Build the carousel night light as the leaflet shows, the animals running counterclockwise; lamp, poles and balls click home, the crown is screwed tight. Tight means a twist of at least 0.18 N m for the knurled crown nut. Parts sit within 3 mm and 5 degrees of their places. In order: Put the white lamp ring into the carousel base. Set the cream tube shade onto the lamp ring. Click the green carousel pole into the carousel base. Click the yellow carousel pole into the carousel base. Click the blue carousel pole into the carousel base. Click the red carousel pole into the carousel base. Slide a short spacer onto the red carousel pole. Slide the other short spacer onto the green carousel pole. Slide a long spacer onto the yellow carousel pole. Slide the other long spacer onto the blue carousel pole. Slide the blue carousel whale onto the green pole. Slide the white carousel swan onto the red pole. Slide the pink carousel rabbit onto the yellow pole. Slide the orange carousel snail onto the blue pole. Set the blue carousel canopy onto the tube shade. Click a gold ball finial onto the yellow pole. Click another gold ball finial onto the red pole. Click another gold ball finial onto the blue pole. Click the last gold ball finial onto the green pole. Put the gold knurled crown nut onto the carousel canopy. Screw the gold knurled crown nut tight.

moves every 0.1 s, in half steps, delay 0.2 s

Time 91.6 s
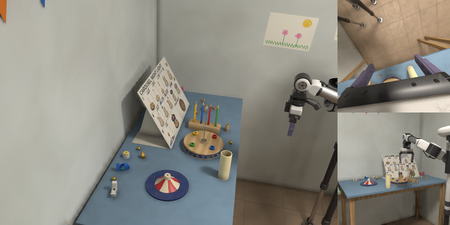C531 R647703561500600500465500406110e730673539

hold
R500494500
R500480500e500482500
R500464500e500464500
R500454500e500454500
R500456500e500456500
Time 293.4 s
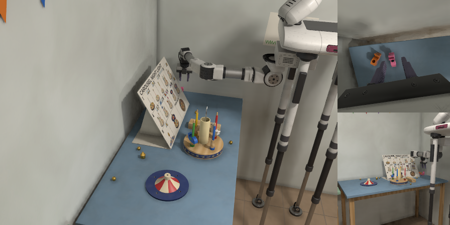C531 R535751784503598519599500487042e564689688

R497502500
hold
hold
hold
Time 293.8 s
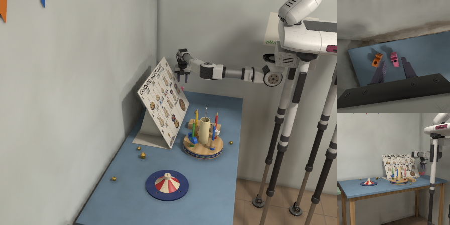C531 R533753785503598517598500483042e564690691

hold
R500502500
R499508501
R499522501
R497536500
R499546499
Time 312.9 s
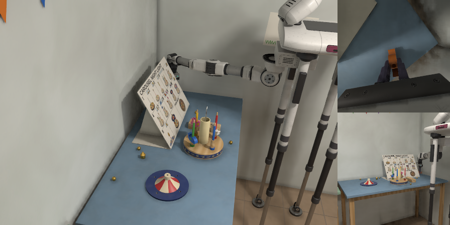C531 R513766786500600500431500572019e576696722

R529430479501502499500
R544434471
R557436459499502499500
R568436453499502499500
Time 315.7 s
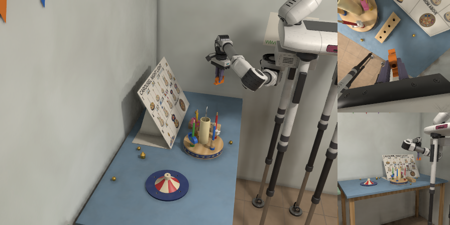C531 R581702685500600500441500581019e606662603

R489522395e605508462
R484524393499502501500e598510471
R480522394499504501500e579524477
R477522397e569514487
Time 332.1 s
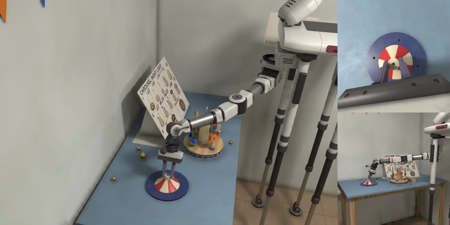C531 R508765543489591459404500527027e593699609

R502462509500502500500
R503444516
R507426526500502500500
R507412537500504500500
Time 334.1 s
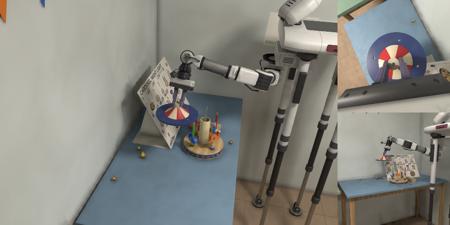C531 R518694596481591462411500545027e615660598

R522498612501512499500
R521500610503510500500
R520500606503510500500
R519498596500510500500
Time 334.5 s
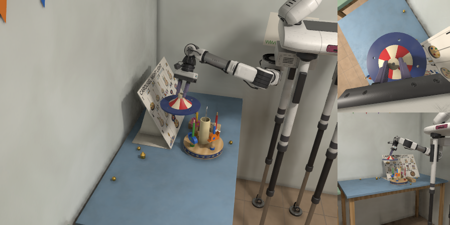C531 R523694619478590463415500552027e615658599

R514498576500508500500
R511500554500506500500
R507500532
R503498516
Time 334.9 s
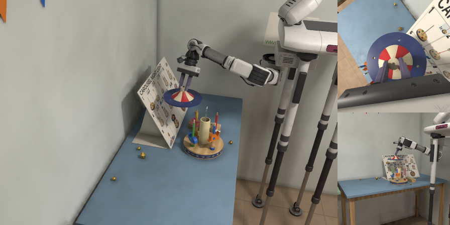C531 R526694637476590465418500557027e611656602

hold
hold
hold
hold
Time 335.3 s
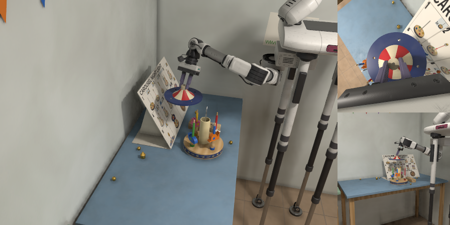C531 R527694640475591465418500558027e609655603

hold
R504500496
R512500492
R528500483
R542500475e540514472
R548500470e548514470
R550502469
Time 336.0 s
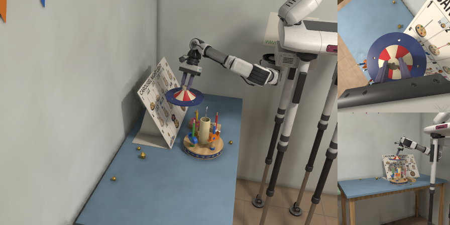C531 R530694639475590465419500558027e612656602

R551502467
R553502466
R551500467
R550500469
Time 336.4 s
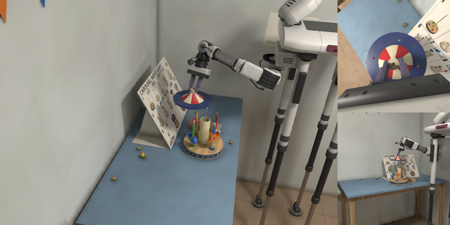C531 R541695632475590465419500558027e623658596

R548500470500502500500
R547502471
R538504477e546504491
R528506483e540492496
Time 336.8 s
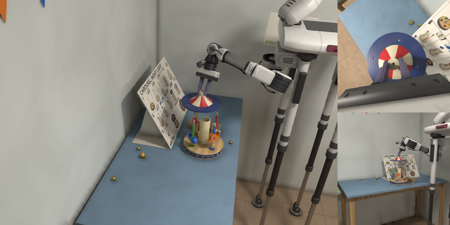C531 R550695626475590465419500558027e636660591

R513508491e524484503
R504508496e512484505
R500508500e505490503
R501510501e503498500
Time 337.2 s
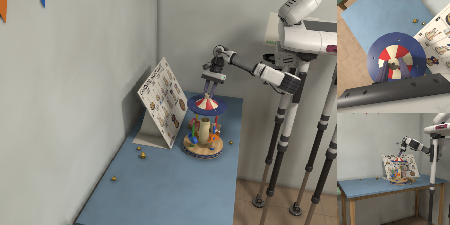C531 R557697621475590466419500559027e645660590

R501510501
R500510500
R500510500
R500510500
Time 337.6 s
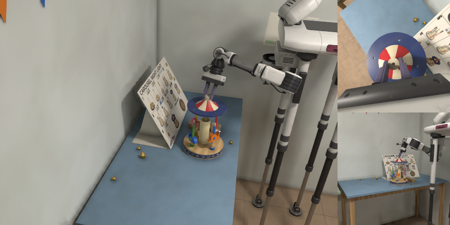C531 R558699621475590466419500559027e645659590

R500506500
R500502500
hold
R500500500
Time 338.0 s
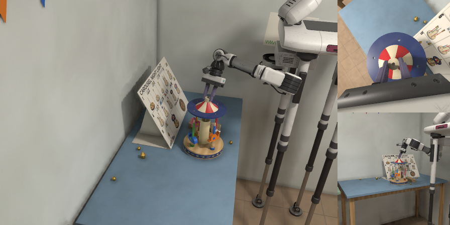C531 R558701621475591466419500559027e645660590

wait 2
R500504500
R500510500
R500522500
R500534500
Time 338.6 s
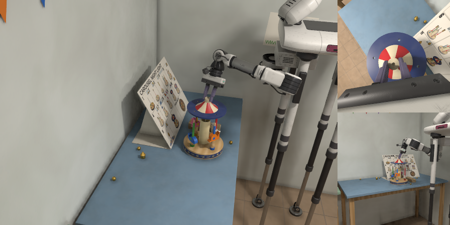C531 R558702621475591466419500559027e645660590

R500538500
R500552500
R497550497
R500520500
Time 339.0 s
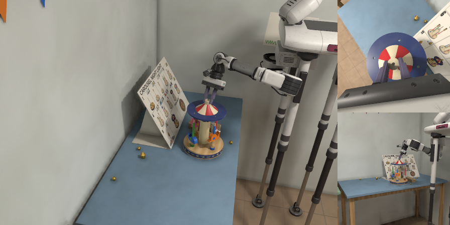C531 R558708622474590466419499559027e645661589

R501510499
R500510500
R500508500
hold
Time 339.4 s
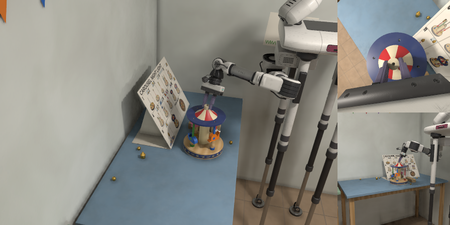C531 R558714621475591466419500559027e645665589

hold
hold
R500502500
R500506500
R500512500
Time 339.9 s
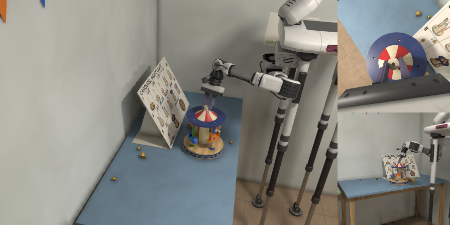C531 R558714621475591466419500559027e645665588

R500514500
R500512500
R500508500
hold
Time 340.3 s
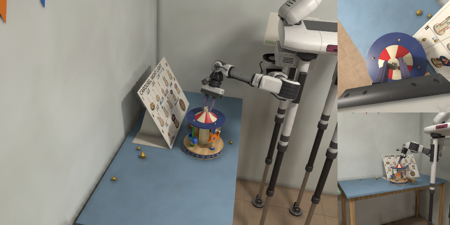C531 R558717621475591466419500559027e645666588

hold
R500502500500500500515
hold
hold
hold
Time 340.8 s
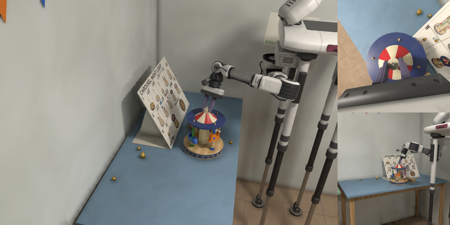C531 R558718621475590465419500559027e645667588

hold
R500496500
R501494501
R504486504
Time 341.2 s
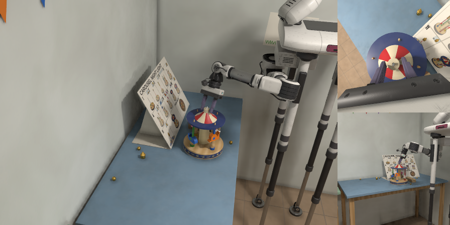C531 R558718621475590465419500559042e645667588

R507476510
R512460516
R514450522500502500500
R514452530501508499500
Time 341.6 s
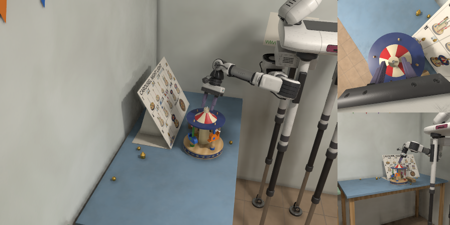C531 R558715622475590465419500559042e645665588

R512464540501514499500
R506488554501526499500
R499514568501538499500
R494538578501548499500
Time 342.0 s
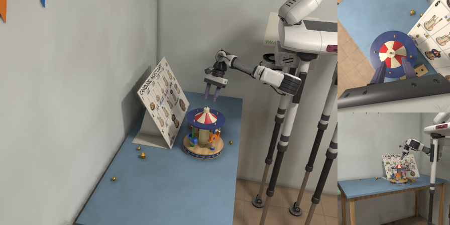C531 R561705630473591468424500565042e645661590

R491554580503552497500
R488562586502558496500
R488566591502560496500
R491568594503562497500
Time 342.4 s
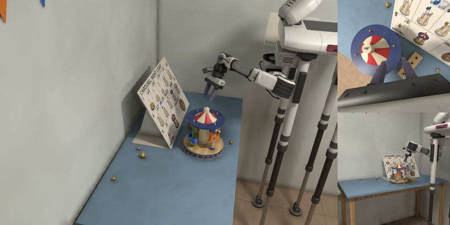C531 R560714647465592481452500588042e639665589

R492568593503562497500
R494566592500562497500
R494566592500562497500
R494564589500560497500
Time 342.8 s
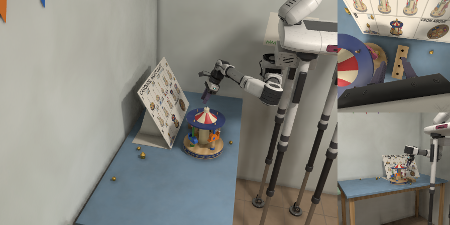C531 R558728667463593498496500600042e627674590

R494562586500558497500
R494564586500558497500
R495566588500560497500
R495566588497560497500
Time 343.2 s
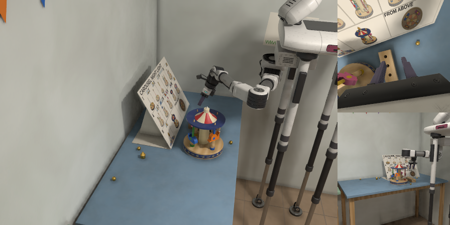C531 R556742686468594513540501592042e613682595

R495566588497560497500
R497562583499558499500
R496554573499552499500
R498540555499538499500
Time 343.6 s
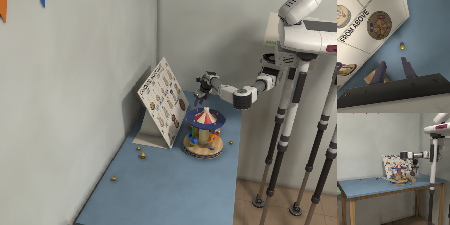C531 R555757705479595524576500565042e597690605

R499528538500526500500
R499516523500516500500
R498508510
R500502503500502500500
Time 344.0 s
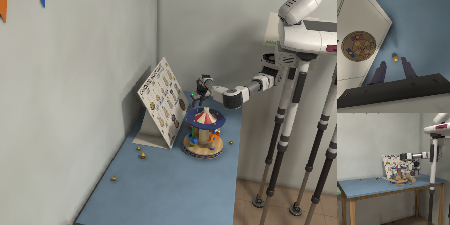C531 R555765716486595528590500543042e588694614

hold
hold
R500500500
hold
hold
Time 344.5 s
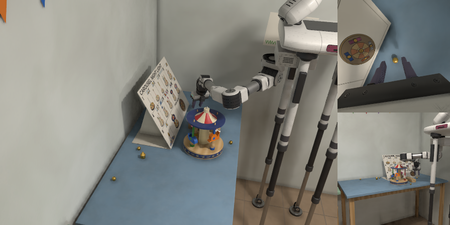C531 R554765717487595528591500541042e587695615

R500504500
R501510499
R503520500
R503530500
R501538501
R501540499
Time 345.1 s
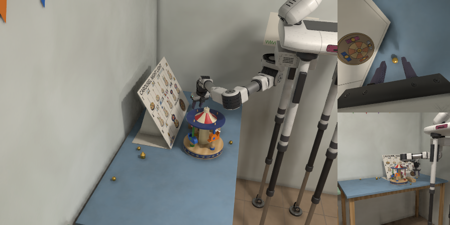C531 R555768716487595528591500541042e587696615

R500530500
R500518500
R500508500
R500504500
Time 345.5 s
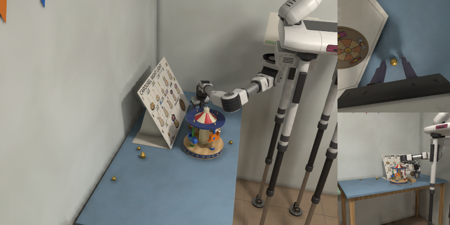C531 R555775717487595528591500541042e587700616

R500502500
hold
R500500500500500500460
R500500500500500500460
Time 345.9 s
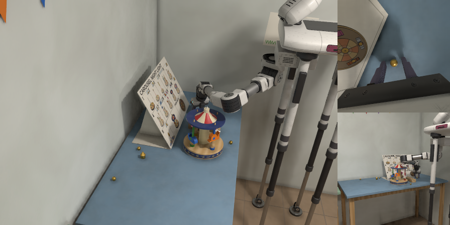C531 R555777717487595528591500541042e587701616

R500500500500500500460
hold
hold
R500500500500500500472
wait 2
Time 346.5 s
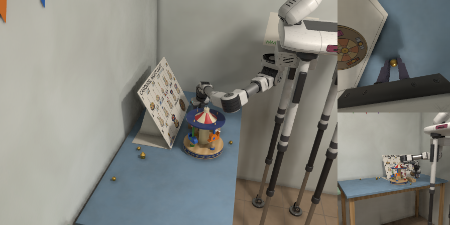C531 R555777717487595528591500541019e587701616

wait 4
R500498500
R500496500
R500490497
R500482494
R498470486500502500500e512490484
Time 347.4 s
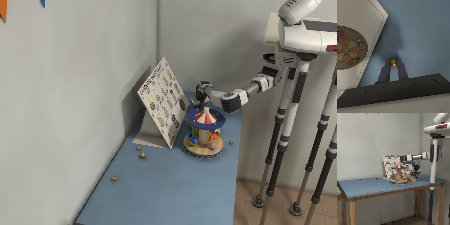C531 R555776717487595528591500541019e587701616

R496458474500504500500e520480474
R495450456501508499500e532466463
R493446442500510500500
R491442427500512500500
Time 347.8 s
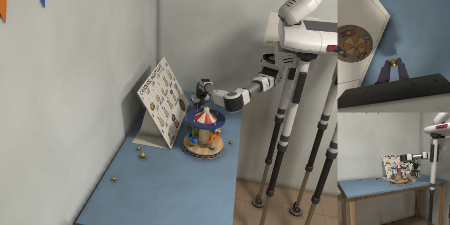C531 R554769712487595528592500540020e589698613

R490438417500514500500
R491436412500514500500
R491438409500514500500
R489438410499514499500
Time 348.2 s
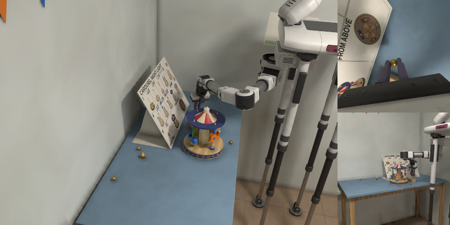C531 R553758698490595529595500532019e600689602

R489438410499514499500
R489438410500514500500
R489438410500514500500
R490440415500514500500
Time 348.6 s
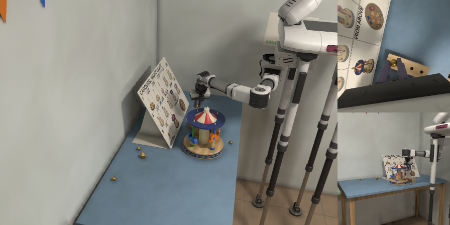C531 R551744679493595530598500522019e615682594

R490444417500514500500
R490446420500512500500
R491448424499512499500
R493458439499510499500
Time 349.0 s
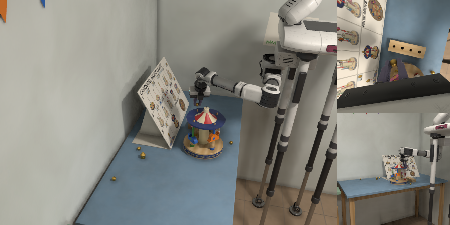C531 R549729658496595531599500511019e625679590

R495470456500508500500
R497484476
R498492489
R499498496
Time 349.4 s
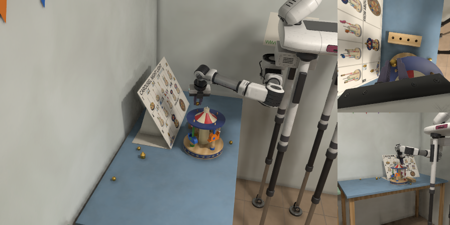C531 R548722647499595531600500504019e629676589

hold
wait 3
R500500497
R499502493
R499504484499502501500
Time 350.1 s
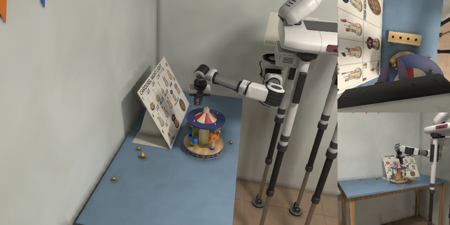C531 R548721645499595531600500504019e629676589

R501506477
R501508475
R500510479499500499500
R499510487
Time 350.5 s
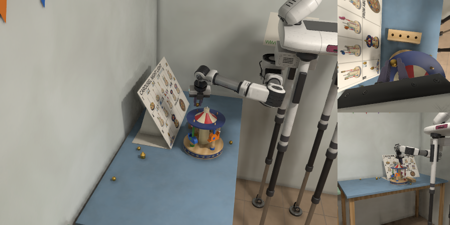C531 R548721643499595531600501503019e631677589

R500510494
R500510497
R499510499
R500510500
